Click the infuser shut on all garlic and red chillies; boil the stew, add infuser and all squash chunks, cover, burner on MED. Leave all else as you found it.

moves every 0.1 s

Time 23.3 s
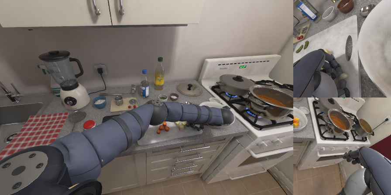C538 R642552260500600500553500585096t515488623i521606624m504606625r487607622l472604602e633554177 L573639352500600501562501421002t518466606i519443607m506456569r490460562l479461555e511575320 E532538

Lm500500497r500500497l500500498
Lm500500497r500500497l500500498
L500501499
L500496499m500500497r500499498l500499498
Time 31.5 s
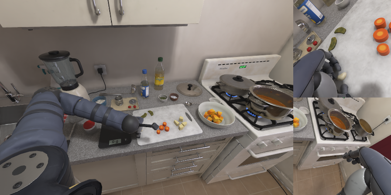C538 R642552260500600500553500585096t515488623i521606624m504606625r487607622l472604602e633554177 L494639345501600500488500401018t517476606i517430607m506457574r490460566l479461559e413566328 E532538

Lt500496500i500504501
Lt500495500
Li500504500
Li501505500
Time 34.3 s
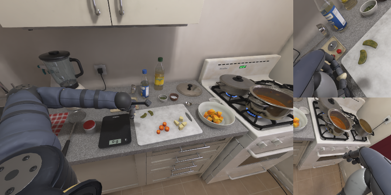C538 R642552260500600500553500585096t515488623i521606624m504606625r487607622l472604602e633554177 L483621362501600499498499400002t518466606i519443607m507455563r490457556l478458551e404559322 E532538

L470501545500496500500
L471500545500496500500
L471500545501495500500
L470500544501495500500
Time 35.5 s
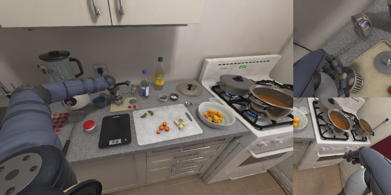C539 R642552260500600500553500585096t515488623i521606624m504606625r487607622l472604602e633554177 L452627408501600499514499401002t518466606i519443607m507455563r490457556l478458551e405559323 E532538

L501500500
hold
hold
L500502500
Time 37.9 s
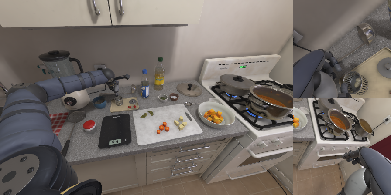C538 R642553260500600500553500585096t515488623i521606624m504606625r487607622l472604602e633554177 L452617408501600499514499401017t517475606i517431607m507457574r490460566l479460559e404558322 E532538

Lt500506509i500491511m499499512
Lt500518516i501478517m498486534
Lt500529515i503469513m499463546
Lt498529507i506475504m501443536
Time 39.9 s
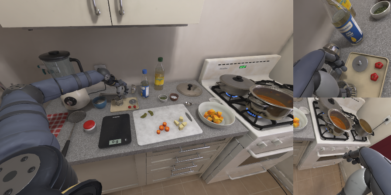C538 R642553260500600500553500585096t515488623i521606624m504606625r487607622l472604602e633554177 L463617403500600500445500416034t515479625i524430626m506429625r490460566l478461560e402558320 E532538

L509499496500519499500t500497500i500501500m500501500
L508500496500519500500t500499500
L507501497500519500500l501500500
L506501497500519500500
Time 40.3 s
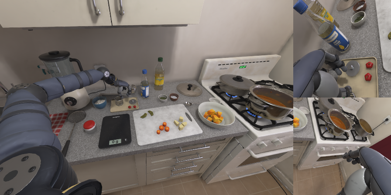C538 R642553260500600500553500585096t515488623i521606624m504606625r487607622l472604602e633554177 L466617402500600500424500435032t515477625i524430626m506430625r490460566l479461559e404558322 E532538

L506501497500518500500
L508502496500518500500
L509503496500519500500
L507506497500519500500
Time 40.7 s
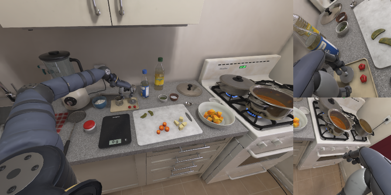C538 R642553260500600500553500585096t515488623i521606624m504606625r487607622l472604602e633554177 L470618400500600500409500459032t515477625i524430626m506430625r490460566l479461559e408560325 E532538

L506508498500519500500
L504510498500518500500
L503509499500517500500
L501506499500511500500
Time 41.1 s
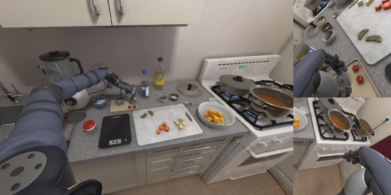C539 R642553260500600500553500585096t515488623i521606624m504606625r487607622l472604602e633554177 L472622400500600500401500485032t515477625i524430626m506430625r490460566l479461559e414563329 E532538

hold
hold
hold
hold
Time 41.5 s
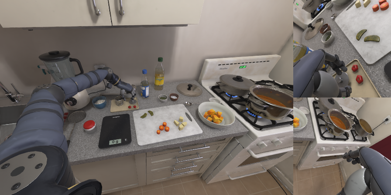C538 R642553260500600500553500585096t515488623i521606624m504606625r487607622l472604602e633554177 L472622400500600500401500485032t515477625i524430626m506430625r490460566l479461559e414563329 E532538

L500513493500495500500t500499500e491498494
L501526487500491500500
L501525489499493500500
L500519495
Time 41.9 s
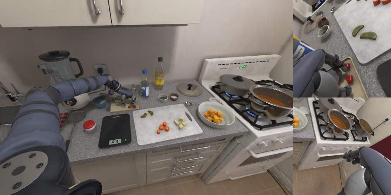C538 R642552260500600500553500585096t515488623i521606624m504606625r487607622l472604602e633554177 L472631396500600500403500476031t515476625i524430626m506430625r490460566l479461559e411563327 E532538

L500517499500500500500
L500516500
L500510500
hold
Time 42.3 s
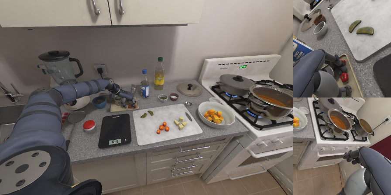C538 R642552260500600500553500585096t515488623i521606624m504606625r487607622l472604602e633554177 L472636396500600500403500477031t515476625i524430626m506430625r490460566l479461559e412566327 E532538

hold
Lt500496500i500505500m500505500
Lt500495500i500506500
L500501500t500495500i500507500m500506500
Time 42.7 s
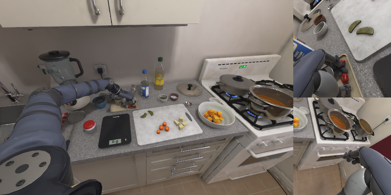C538 R642552260500600500553500585096t515488623i521606624m504606625r487607622l472604602e633554177 L472636396500600500403500477023t515472625i524434626m506434626r490460566l479461559e411566327 E532538

Lt500495500i500507500m500506500
Lt500495500i500507500m500505500
Lt500500499i500507500
Lt500495499i499503499m500502499
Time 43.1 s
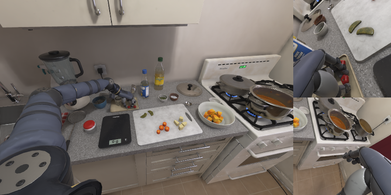C538 R642552260500600500553500585096t515488623i521606624m504606625r487607622l472604602e633554177 L472636396500600500403500477018t515472625i525440627m506438626r490460566l479461559e411566327 E532538

Lt501490497i499504498m500503498r500500498l500499498
Lt502485496i498505497m500505497r500500497l500500497
Lr500500497l501500497
Li499507498r500500497l501499498
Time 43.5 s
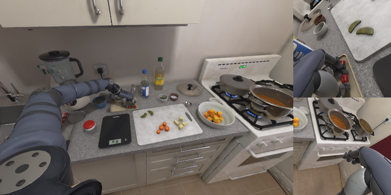C538 R642552260500600500553500585096t515488623i521606624m504606625r487607622l472604602e633554177 L472636396500600500403500477015t515469624i524439625m506439625r490460563l479461556e412566327 E532538

Lt501488497r500500497l501499498
Lr500500497l500500498
Lr500500497l500500498
hold
L500500500r500499497l500499498
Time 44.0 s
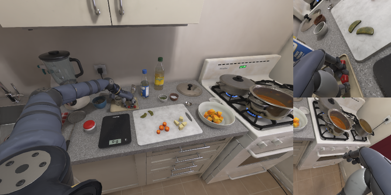C538 R642552260500600500553500585096t515488623i521606624m504606625r487607622l472604602e633554177 L472636396500600500403500477015t515469624i525440626m506439625r490460559l479460554e411566327 E532538

L500495500
L500489500500499500500
L499484500500492500500t502488497r499499499l500499499
L498483500500485500500
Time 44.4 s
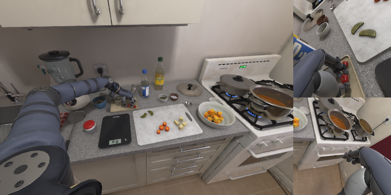C539 R642552260500600500553500585096t515488623i521606624m504606625r487607622l472604602e633554177 L472632395500600500404500472015t515469624i525440626m506439625r490459557l479459552e410564326 E532538

L498483501500483500500
L498485501500482500500r500499499
L498485502501482500500
L498484502501482500500
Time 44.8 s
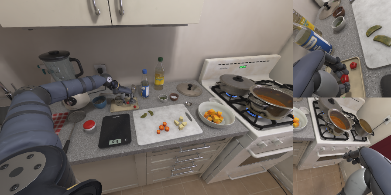C538 R642552260500600500553500585096t515488623i521606624m504606625r487607622l472604602e633554177 L471625396500600500415500447015t515469624i525439626m506439625r490458556l478458551e405560322 E532538

L496485502500482500500
L495487503500482500500
L494489504500482500500
L493491505500482500500
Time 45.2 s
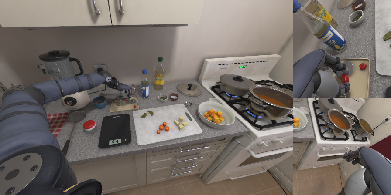C538 R642552260500600500553500585096t515488623i521606624m504606625r487607622l472604602e633554177 L468619398500600500435500424015t515469624i525439626m506439625r490458556l478458551e401558319 E532538

L492493505500482500500
L491494505500482500500e497495499
L490495506500482500500
L489497507500482500500
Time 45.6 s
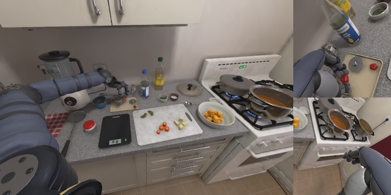C538 R642553260500600500553500585096t515488623i521606624m504606625r487607622l472604602e633554177 L464617400499600500455500411015t515469624i525439626m506439625r490458556l478458551e401557319 E532538

L489499507500482500500
L488499508500482500500
L488500508500482500500
L488501507500482500500
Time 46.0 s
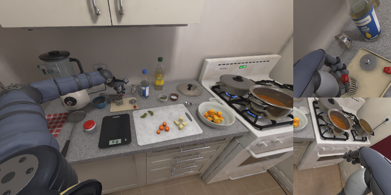C538 R642553260500600500553500585096t515488623i521606624m504606625r487607622l472604602e633554177 L459616404500600500481500402015t515469624i525439626m506439625r490458556l478458551e401557319 E532538

L490501506500482500500
L490502506500482500500
L489505506500482501500
L489508507500482501500
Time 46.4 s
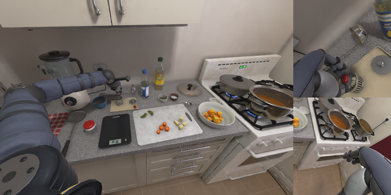C538 R642553260500600500553500585096t515488623i521606624m504606625r487607622l472604602e633554177 L454617406500600500509500400015t515469624i525439626m506439625r490458556l478458551e403558321 E532538

L492512505500482500500
L495513503500483500500e510500509
L498508501501490500500
hold
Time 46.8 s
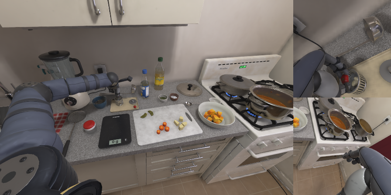C539 R642553260500600500553500585096t515488623i521606624m504606625r487607622l472604602e633554177 L452622408500600500531500405015t515469624i525439626m506439625r490458556l478458551e407558324 E532538

hold
L500500500
L500501500
L501503500
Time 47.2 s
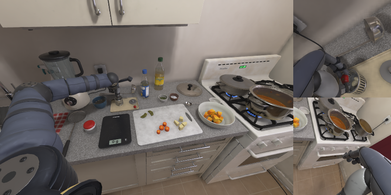C538 R642552260500600500553500585096t515488623i521606624m504606625r487607622l472604602e633554177 L452622408500600501531501405015t515469624i525439626m506439625r490458556l478458551e407558324 E532538

L501504500499500500500t502491497i498506498m500503499r500499500
L501503500t501497500i499502500m500501500
Lt500501500i500499500m500499500r500501500
Lt500502500i500498500m500498500r500501500
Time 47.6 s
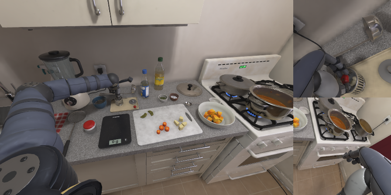C538 R642552260500600500553500585096t515488623i521606624m504606625r487607622l472604602e633554177 L452623408500600500531500405017t515470625i524439626m506438625r490458556l478458551e407558325 E532538

Lt500503500i500497500m500497500
Lt500504500i500496500m500496500
Lt500504500i500493500m500494500r500500503l500501501
Lt500502500i500495500m500496500r500501504l501502505
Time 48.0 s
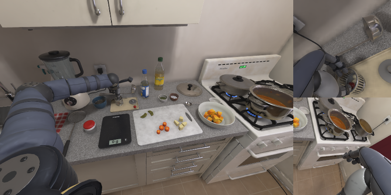C538 R642552260500600500553500585096t515488623i521606624m504606625r487607622l472604602e633554177 L452623408500600500531500405026t515474625i524434626m506433625r490458557l478459552e407558325 E532538

Lr500501507l500501504
Li499500499l500501502
L501498499500499500500t500502500i499498499m500498500r500500504l500500502
L509488496500493500500r500500502
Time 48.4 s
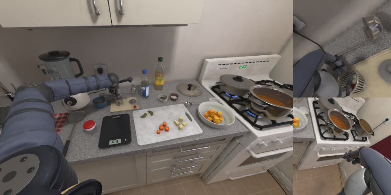C538 R642552260500600500553500585096t515488623i521606624m504606625r487607622l472604602e633554177 L452623408500600500532500405030t515475625i524431625m506431625r490459564l478460556e407558325 E532538

L518478492500487500500r500500502
L524481489500484500500l500500502
L527491488500484501500
L530498487500484501500
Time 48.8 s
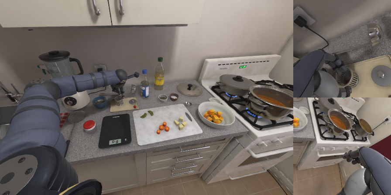C538 R642553260500600500553500585096t515488623i521606624m504606625r487607622l472604602e633554177 L462616404500600500552500414033t515477625i523429625m506429625r490459566l478460558e414557329 E532538

L533500485500484500500l501500501
L531501485500484500500e528498515
L528504487499484500500
L525511489499484500500l500501501
